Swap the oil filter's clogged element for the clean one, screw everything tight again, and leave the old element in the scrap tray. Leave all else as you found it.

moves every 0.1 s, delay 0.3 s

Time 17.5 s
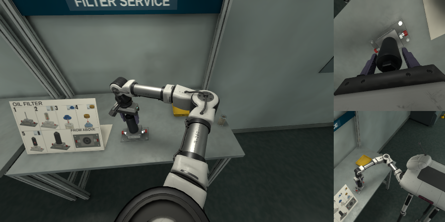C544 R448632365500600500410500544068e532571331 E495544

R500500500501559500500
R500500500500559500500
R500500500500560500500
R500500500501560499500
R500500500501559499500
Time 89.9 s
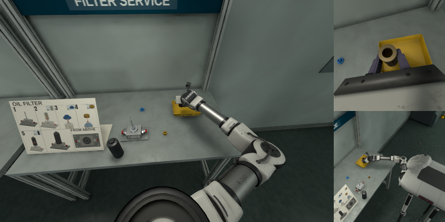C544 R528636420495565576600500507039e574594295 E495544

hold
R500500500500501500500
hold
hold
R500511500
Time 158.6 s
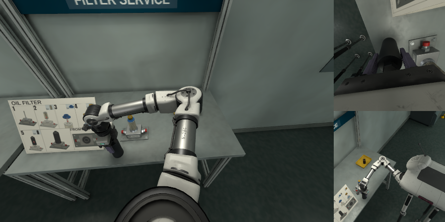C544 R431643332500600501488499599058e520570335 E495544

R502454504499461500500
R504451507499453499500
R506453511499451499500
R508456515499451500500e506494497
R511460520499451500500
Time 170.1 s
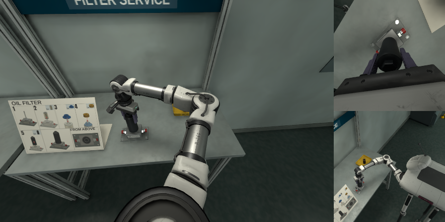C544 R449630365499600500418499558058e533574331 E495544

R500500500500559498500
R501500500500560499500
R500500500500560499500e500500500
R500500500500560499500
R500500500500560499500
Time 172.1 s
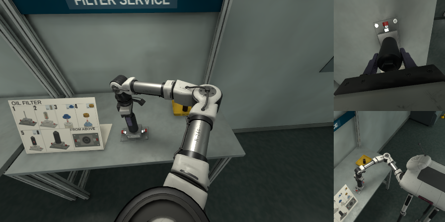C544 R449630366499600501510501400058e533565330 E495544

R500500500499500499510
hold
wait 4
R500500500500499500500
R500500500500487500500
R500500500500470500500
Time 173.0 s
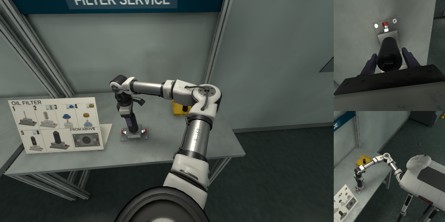C544 R449630366500600500510500400067e532565331 E495544

R500500500500455500500
R500500499499446500500e500508501
R500500499499442500500
R500501500499441500500
R500500500500440500500
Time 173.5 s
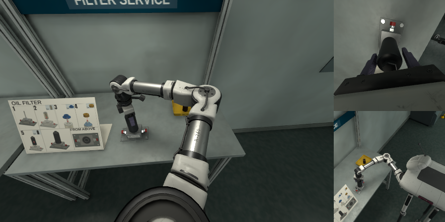C544 R449630365500600500573500432068e533567331 E495544

R500500500500440501500
R500500500499441501500
R500500500499441500500
R500500500500440500500e499507501
R500500500500440500500
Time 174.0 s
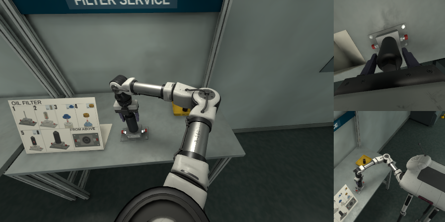C544 R449630365500600500594500535068e533569331 E495544

R500500500499441500500
R500500500499441500500
R500500500499440501500
R500500500499440501500
R500500500499441500500
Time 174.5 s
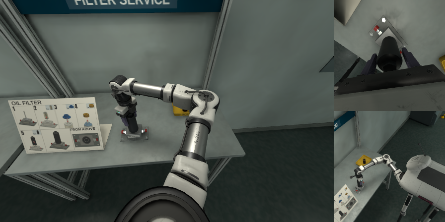C544 R449630365501600500521500598068e532571331 E495544

R500500500500441500500
R500500500499440500500
R500500500499440500500e501507500
R499500500499441501500
R500500500499441501500
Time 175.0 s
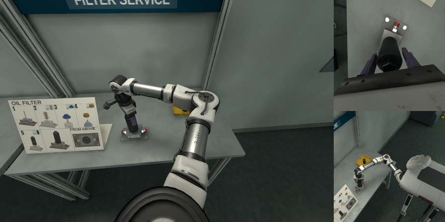C544 R449630365501600500415501552068e533572331 E495544

R500501500500440500500
R500500500500441500500
R500500500499447500500
R500500500499456500460
R500500500500473500460
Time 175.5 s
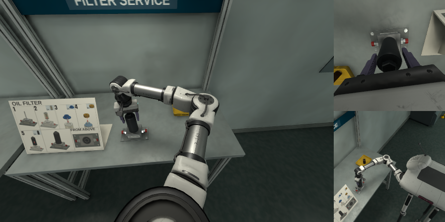C544 R449631365500600500410500457068e533575331 E495544

R500500500500489500460
R500500500500498500460
R500500500500501500490
R500500500500514500490
R500500500500530500490
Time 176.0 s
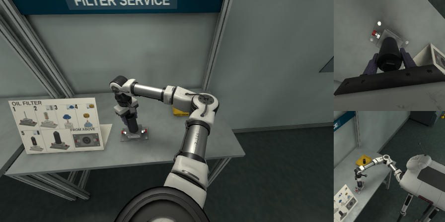C544 R449631365500600500437500422058e533575331 E495544

R500500500501545500500e500502500
R500500500501554499500
R500500500501558499500
R500500500501559499500
R500500500501560499500
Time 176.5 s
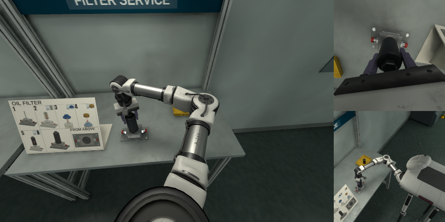C544 R449630365500600500404500473057e533574331 E495544

R500500500501560498500
R500500500501559498500
R500500500501559498500e497497501
R500500500500560498500
R500500500500560498500
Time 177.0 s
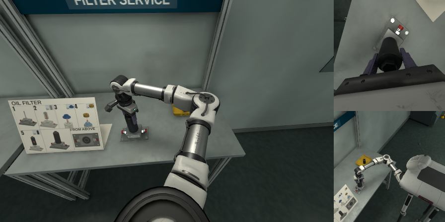C544 R449630365499600500433499574057e533573331 E495544

R500500500500560498500
R500500500500560499500e497497501
R500500500500559499500
R500500500500559499500
R500500500500560499500
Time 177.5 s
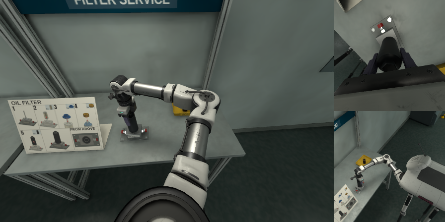C544 R449630365499600500548500588057e533571331 E495544

R500500500500560499500e498499501
R500500500500560499500
R500500500500559499500
R500500500500559498500
R500500500500560498500
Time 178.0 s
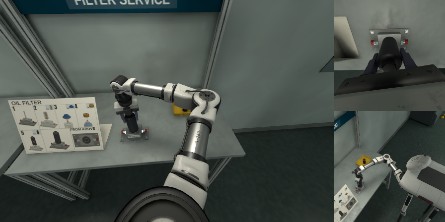C544 R449631365499600500600501507057e533571331 E495544

R500500500500560498500
R500500500500559498500
R500500500500553498500
R500500500500544498500
R500500500500528499500
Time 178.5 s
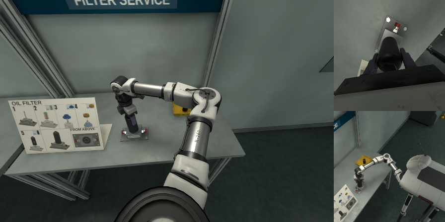C544 R449631366499600500551501414057e533568331 E495544

hold
hold
R500500500499500499500
hold
R500500500499500499510
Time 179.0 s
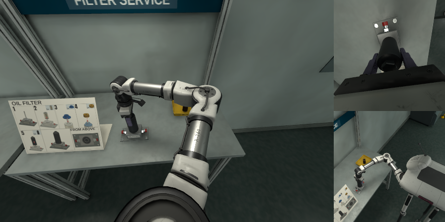C544 R449631366499600501510501400057e533566331 E495544

hold
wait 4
R500500500500499500500
R500500500500487500500e501505500
R500500500500472500500
R500500500500458500500
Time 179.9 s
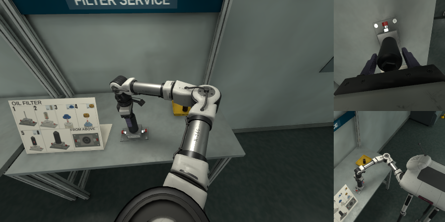C544 R449631366500600500510500400067e532566331 E495544

R500499500499449500500
R500500499499445500500
R500500500500444500500
R501500500500444500500
R500500500499444500500
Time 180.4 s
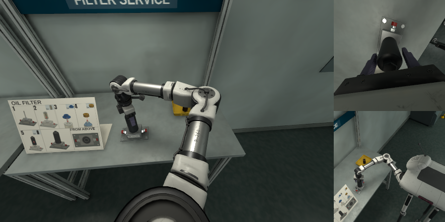C544 R449630365500600500577500437067e532568331 E495544

R500500500499444500500e502508500
R500500500499444501500
R500501500499444501500
R500500500500444500500
R500500500500444500500
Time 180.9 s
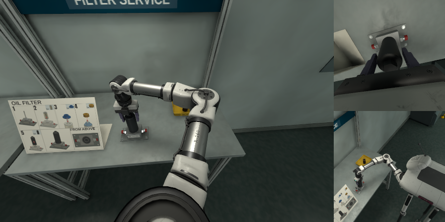C544 R449631365500600500597500526067e533571331 E495544

R500500500499444500500
R500500500499444500500
R500500500499444501500
R500500500499443501500
R500500500500444500500e500504500
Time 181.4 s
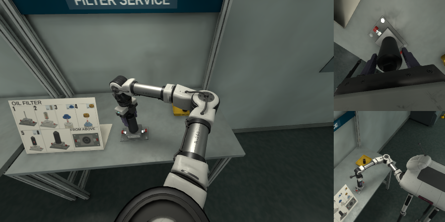C544 R449631366500600500526500597067e532572331 E495544

R500500500500450500500
R500500500499459500460
R500499500499474500460
R500500500500490500460
hold
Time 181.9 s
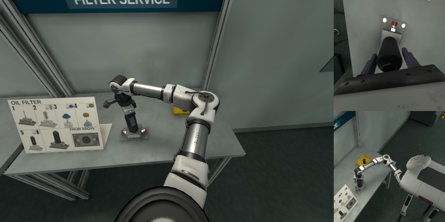C544 R449630365500600500434500575067e533572331 E495544

R500500500500500500490
R500500500500500500490
R500500500500501499490
R500500500499512499500
R500500500500527499500
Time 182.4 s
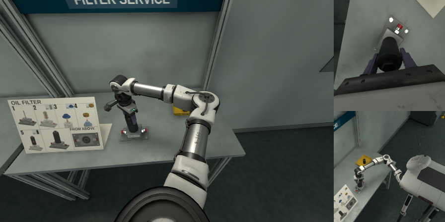C544 R449630365500600501423499563058e533572331 E495544

R500500500500540499500
R500500500500548499500
R500500500500552499500e498501501
R500500500500553499500
R500500500500553499500
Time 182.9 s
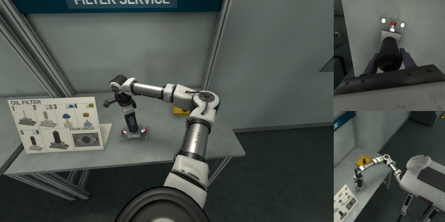C544 R449630365500600500467500594057e533571331 E495544

R500501500500553499500
R500501500500554499500
R500500500500553499500
R500500500500544499500
R500500500500533499500
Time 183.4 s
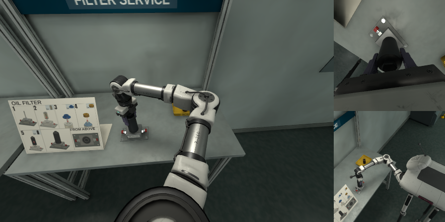C544 R449630366499600500561501579057e533572331 E495544

R500500500500524499500
R500500500500518499500
R500500500500515499500
R500500500500515499500
R500500500500515499500
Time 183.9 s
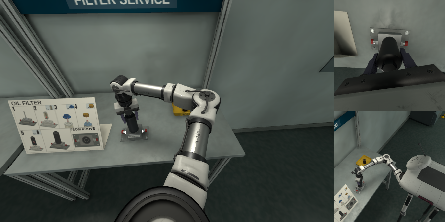C544 R449630366499600500595501532057e533570331 E495544

R500500500500515499500
R500500499500513499500
R500500499500509499500
R500500499500506499500
R500500500500506499500
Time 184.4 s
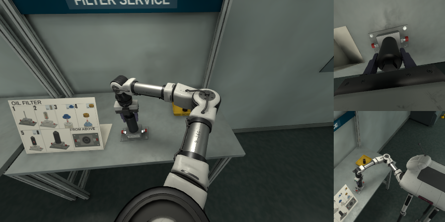C544 R449631365499600500600501507057e533570331 E495544

R500500500500506499500e498502501
R500500500500507499500
R500500500500506499500
R500500501500506499500
R500500501500506499500
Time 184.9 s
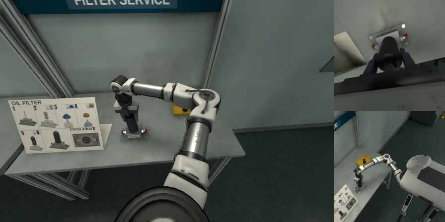C544 R449631365499600500600501498057e533570331 E495544

R500500501501506499500
R500500500501506499500
R500500500500507499500
R500500500500500500500
hold
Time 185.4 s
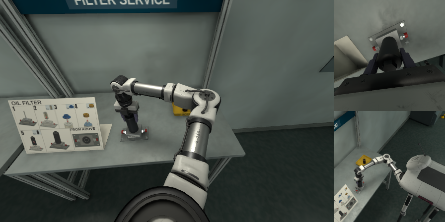C544 R449631365499600500599501490056e533570331 E495544

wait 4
R500500500500501500500
R500500500500503500500
R500500500500505500500
R500500500500506500500
hold
hold
R500500500500504500523
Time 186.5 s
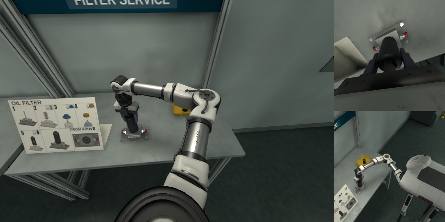C544 R449631365499600500599501488057e533570331 E495544

hold
hold
hold
hold
hold
hold
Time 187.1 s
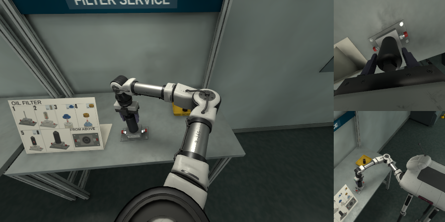C544 R449631365499600500599501486080e533570331 E495544

hold
R500489500
R500476500
R500462500
R500454501502500501500
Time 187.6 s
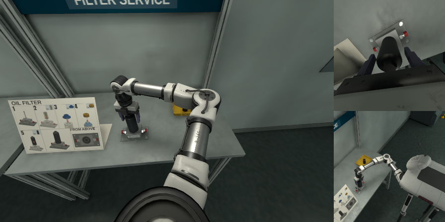C544 R449629365499600500599501484080e533569331 E495544

R502455503510500504500
R507460504518500507505
R514466504521501509500
R520472503522501509511e541494474
R526478503523500509500e546503469
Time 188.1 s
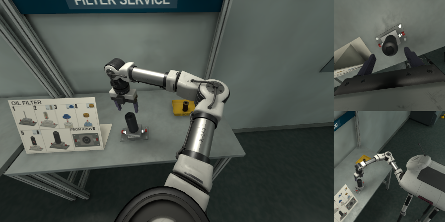C544 R451605367491598518598511485080e539557326 E495544

R532482502522500509506
R536486501521500509500
R537489501520500508503
R530493500516500506500
R521495499511500504500
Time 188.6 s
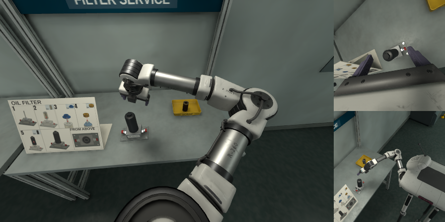C544 R467594368476580555594533494100e564559309 E495544

R510498500506500502500
R503500500502500501500
hold
hold
hold
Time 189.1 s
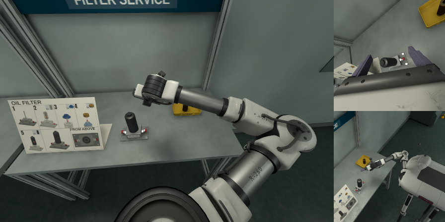C544 R475592367472570566592539499100e575566296 E495544

hold
hold
hold
hold
hold
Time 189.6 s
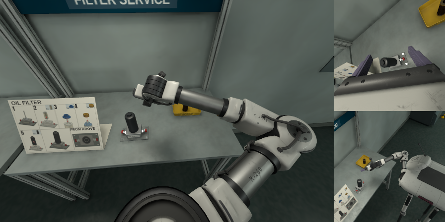C544 R475592368472570566592539499100e575566296 E495544

hold
hold
hold
hold
hold
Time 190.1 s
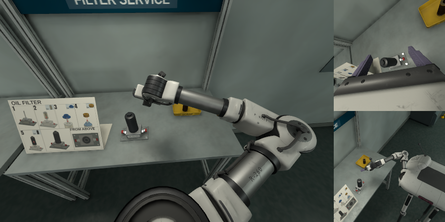C544 R475592368472570566592539499100e575566296 E495544

done
